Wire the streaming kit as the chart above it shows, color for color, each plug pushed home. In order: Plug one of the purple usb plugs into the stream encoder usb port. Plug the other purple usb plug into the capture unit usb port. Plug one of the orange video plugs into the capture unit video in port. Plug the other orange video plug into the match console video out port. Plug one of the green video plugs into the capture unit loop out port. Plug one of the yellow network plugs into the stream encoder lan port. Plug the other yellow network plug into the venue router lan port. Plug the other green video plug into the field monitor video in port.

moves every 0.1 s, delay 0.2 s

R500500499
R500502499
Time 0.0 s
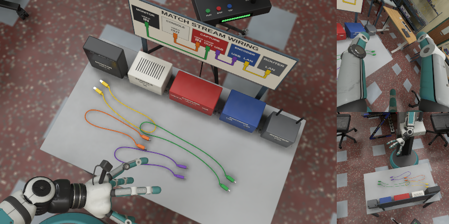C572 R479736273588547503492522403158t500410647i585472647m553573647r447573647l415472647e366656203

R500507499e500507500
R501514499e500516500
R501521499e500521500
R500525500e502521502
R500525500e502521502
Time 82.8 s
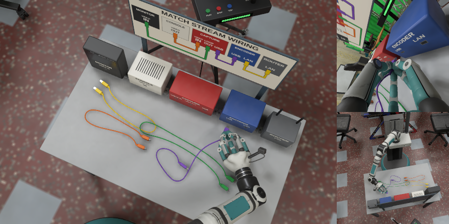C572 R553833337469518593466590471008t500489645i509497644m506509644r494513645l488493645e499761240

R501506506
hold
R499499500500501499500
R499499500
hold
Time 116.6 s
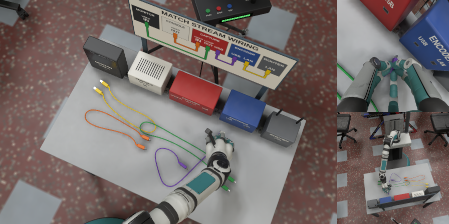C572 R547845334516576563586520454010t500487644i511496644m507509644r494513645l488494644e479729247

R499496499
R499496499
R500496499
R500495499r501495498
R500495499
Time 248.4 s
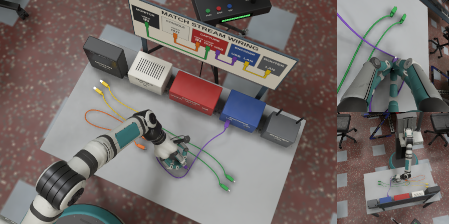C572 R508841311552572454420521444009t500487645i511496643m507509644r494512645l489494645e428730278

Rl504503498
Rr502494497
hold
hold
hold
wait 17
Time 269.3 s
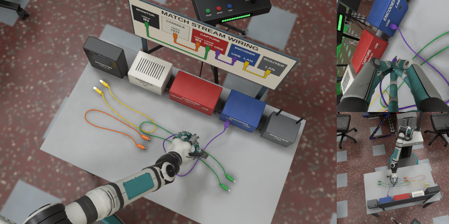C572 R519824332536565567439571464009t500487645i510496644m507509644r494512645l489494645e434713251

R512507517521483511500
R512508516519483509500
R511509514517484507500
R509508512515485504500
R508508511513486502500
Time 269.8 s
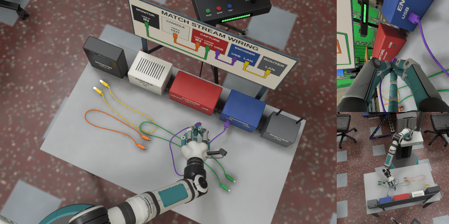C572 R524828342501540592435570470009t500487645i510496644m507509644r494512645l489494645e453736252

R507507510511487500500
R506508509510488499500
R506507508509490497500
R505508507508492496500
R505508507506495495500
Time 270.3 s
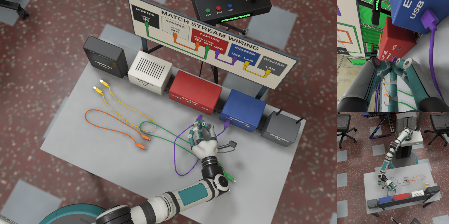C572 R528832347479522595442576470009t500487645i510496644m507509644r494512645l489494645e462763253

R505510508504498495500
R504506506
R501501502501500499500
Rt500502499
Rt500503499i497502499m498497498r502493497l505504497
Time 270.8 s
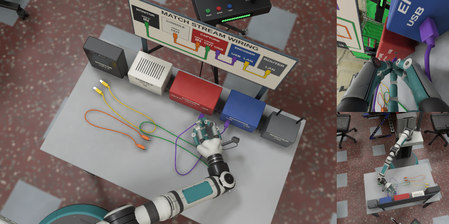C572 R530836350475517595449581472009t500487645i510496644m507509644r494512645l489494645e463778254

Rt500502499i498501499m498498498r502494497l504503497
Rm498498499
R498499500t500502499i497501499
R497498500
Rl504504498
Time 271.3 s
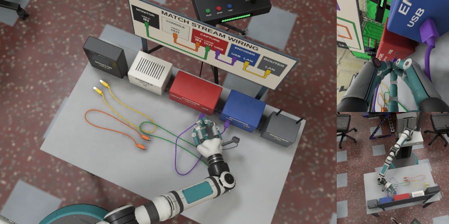C572 R530836350475517595448581472009t500487645i510496644m507509644r494512645l489494645e463777254

hold
hold
hold
hold
hold
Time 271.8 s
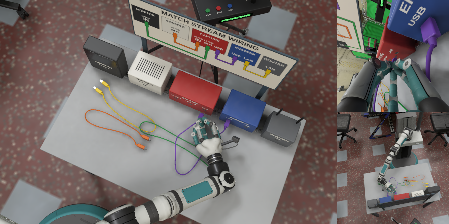C572 R530836350475517595448581472009t500487645i510496644m507509644r494512645l489494645e463777254

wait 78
R499499500
R501500500503499502500
R503502501505497504500
R503502502504498503500
R501500503
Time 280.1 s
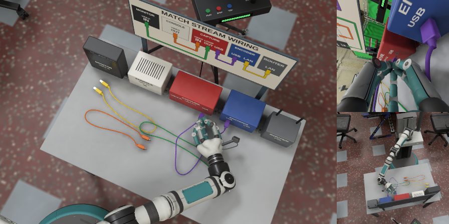C572 R531837351472513595446580474009t500487645i510496644m507509644r494512645l489494645e462786254

R500497503
R499498503
R499499502
R499498502e495528500
Re495528498
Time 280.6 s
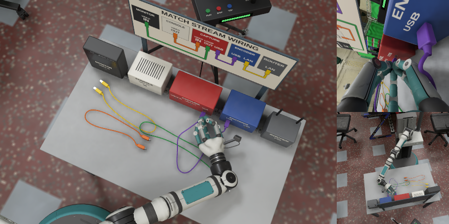C572 R532837352473512595446580475009t500487645i510496644m507509644r494512645l489494645e461794254

R498499501r502493497
R498498501
hold
Rm498497498l505503497
hold
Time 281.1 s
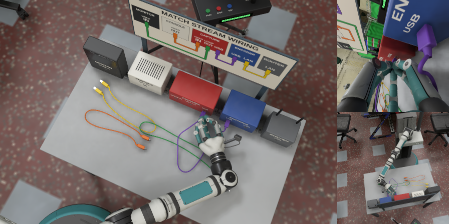C572 R532837353473512595446580475009t500487645i510496644m507509644r494512646l488495645e459801253

hold
hold
hold
hold
hold
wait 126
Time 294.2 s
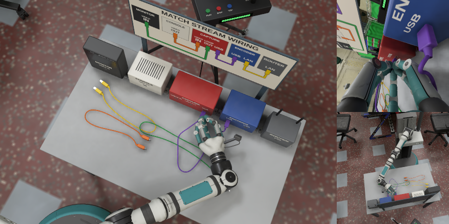C572 R532837353472512595446580475009t500487645i510496644m507509644r494512646l488494645e459801253

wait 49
Re503493502
R499499501499500500500e503484502
R499498501498501500500e505474504
R499498501497502500500
R498498501497503499500
R498498500497503499500
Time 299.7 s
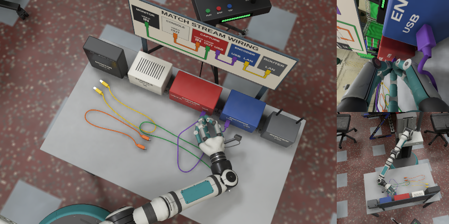C572 R532837353474514595445579474009t500487645i510496644m507509644r494512646l488494645e461791254

R500498500496504499500t500501499i499501499m499499499r501495497l503503498
R501500500496505499500t500498501i504499501m502503501r498499500l499501500
R501499500496506498500t500496502i506499502m504505502r496502501l496500501
R499500500496507497500t500496502i506499502
R498498500497508496500t500497501l497500501
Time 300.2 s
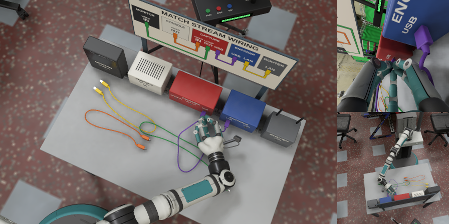C572 R533837352481520596445579473013t500485646i513496645m508511645r492513646l485494646e462777255

R497498500498510496500i502499501r498501500
R496498500498511496500
R496499499498512496500
R496499499499513496500r499499500
R496499499499515495500
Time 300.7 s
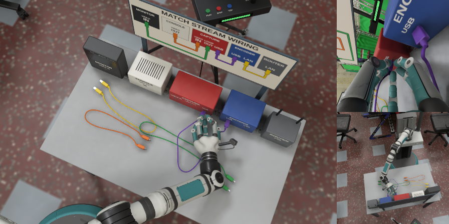C572 R533837352501524597446582480020t500482647i516495647m510514646r489516647l482494647e460759256

R495499499499516495500l501501499
R495499499499515496500r500498500
R497499499499509497500r500498499l502501499
hold
Rr500497499
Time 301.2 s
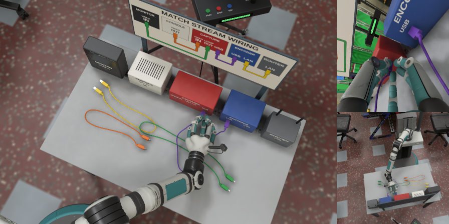C572 R532837352526525593449585492020t500482647i516495647m510514646r489515647l482494647e454747259

hold
hold
R499499500500503499500t500502500i498501500m499499500r499499500
R498499500500506499500t500502499i497501498m499498499r501497498l503502498
R497499501500507498500t500508496i489504494m494492495r506491494l511504494
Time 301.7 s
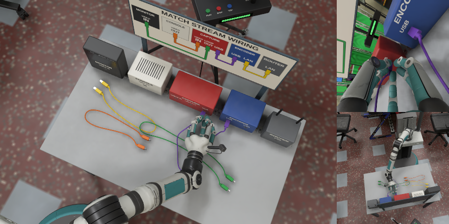C572 R532837352528525593449586492019t500483647i516495647m510514646r490515647l483494647e454747259

R498499502500507498500t500511494i485505491m491488491r509486491l516506491
R498500502501505498500t500514491i481506487m488484487r512482487l521508486
R499500501501503498500t500510494i486505491m491488491r508484490l516509489
R499501501501502499500t500503498i495502497m497496497r502492496l507506495
R499500502t500496502i505499502m501503502r496499501l498504501
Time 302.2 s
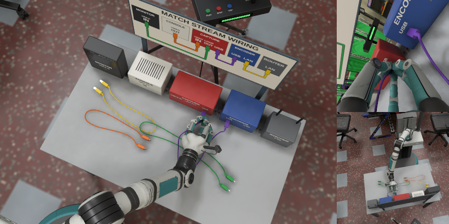C572 R532837352537523590452587498006t500490643i508497642m506508642r496512643l489493644e452745262

R499500502501500500500r495499501l497504501
hold
hold
Rt500506496i492503495m493493495r503491495l509506494
Rt500513492i483506488m488485488r508483489l518508488
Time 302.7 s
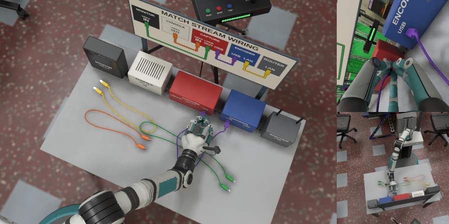C572 R532838352538522590451587499012t500486645i512496644m508510644r494513644l487494645e452745262

Rt500514491i480507486m487483486r510480486l521510485
Rt500507497i490504494m493491493r504487493l512508492
Rt500499500i500501500m498499499r498494498l503505498
Rt500495502i505500503m501504502r494499502l497503501
Ri505500502m500503501r494498501
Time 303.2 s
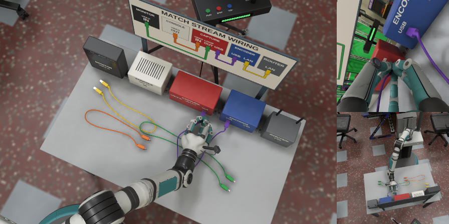C572 R531838352538522590452587499008t500488644i510496643m506508643r495513644l489493644e452745262

Rt500498501
Rt500501500i499501499m497499499r497496499l502503499
Rt500509496i489504493m492491493r504488494l511507493
Rt500515491i480507486m487484486r509481487l520509486
Rt500514491i481506486m487484486r509481486l520510485
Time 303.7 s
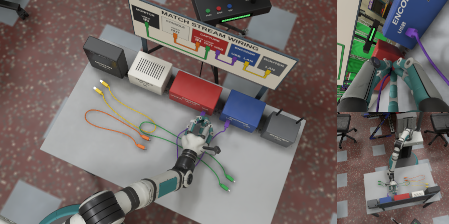C572 R532838352538522590452587499009t500487644i511496643m506509644r494512644l488493645e452745262

Rt500506496i491504494m492492494r503487493l512508492
Rt500499500i500501500m498501500r497493498l503505498
Rt500495502i506500503m501506503r494498501l497503501
Rr494497501
hold
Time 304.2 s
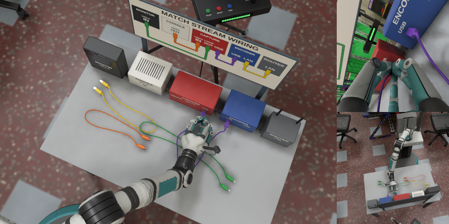C572 R532838352538522590452587499007t500487644i511496643m504506642r494514644l488494644e452745262

Rt500503498i496502497m496498498r499492497l505504496
R499498503t500511494i485505490m490489491r505484491l515507490
Rt500515491i479507485m486484486r509479485l521509485
Rt500510494i486505490m490489490r505483489l517509488
Rt500502498i495503497m497499498r500489495l507506495
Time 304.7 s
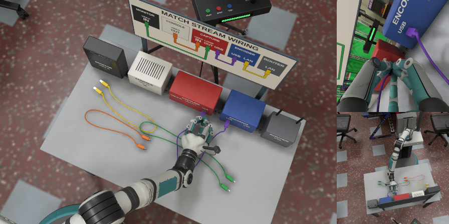C572 R531838352538522590452587499003t500490642i509496642m502504641r495513643l489494644e452745262

Rt500496503i504500503m502506504r494497501l498503501
Rt500495502i505500503m502507504r493497501
Ri504500502l498502501
Rt500499500i501501500m500504502r495496500l500502500
Rt500507496i490504493m493495495r502488494l510506493
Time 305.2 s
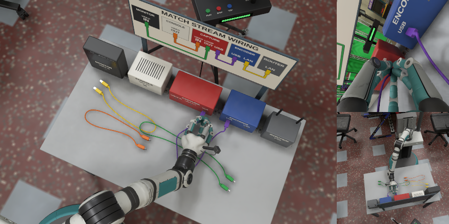C572 R532838352538522590451587499011t500485644i514496645m504508644r492514644l487494645e452745262

Rt500514491i480506486m488487487r507481487l519508486
Rt500514492i480506486m487486487r508479486l521509485
Rt500506497i490504494m494494495r503485493l513507492
Rt500499501i499501500m498502501r497492498l504505498
Rt500495503i506499503m502507504r493497502l498503501
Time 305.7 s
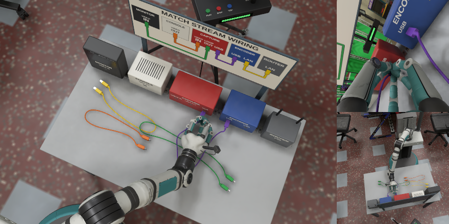C572 R531838352538522590452587499003t500490642i509497642m501504641r494513643l489493644e452745262

hold
Rm501506503r494497501
Rt500504498i493503496m495498498r499490496l508505495
Rt500512493i483505489m489489490r505483489l517508488
Rt500515491i479506486m487486487r508479486l521509485
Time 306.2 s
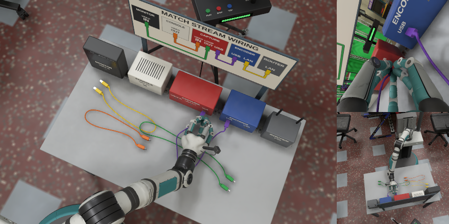C572 R531838352538522590452587499007t500487644i512497643m502506643r492513644l487494645e452745262

Rt500508495i488504492m492493493r504483491l515508490
Rt500501500i497501499m497501500r498491497l507506496
Rt500495502i505499503m502508504r493497501l498503501
hold
hold
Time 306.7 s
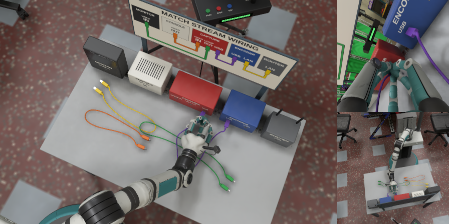C572 R531838352538522590452587499005t500488644i511497643m500504641r492514644l488494644e452745262

Rt500501500i498501499m499502501r497494499l503503498
hold
Ri497501499m497500499
hold
Ri498500499l504503498
Ri498500499
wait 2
Ri498501499
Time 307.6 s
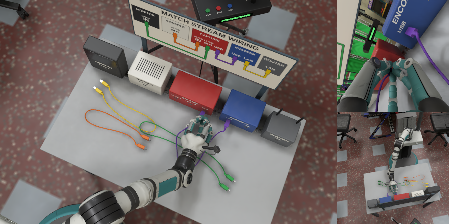C572 R531838352538522590452587499009t500487645i511497644m502508643r491514644l487493645e452745262

Ri497501499
Rm498501499
hold
Rr496494499
Rt500499501i501499501m500503502r494497501l501503500
hold
Rt500502499i497501498m498500499r497493499l505504497
hold
Ri496501498
Rt500499500i500500501m499502500r495496500l501503499
Ri501499501m500503501r494497501
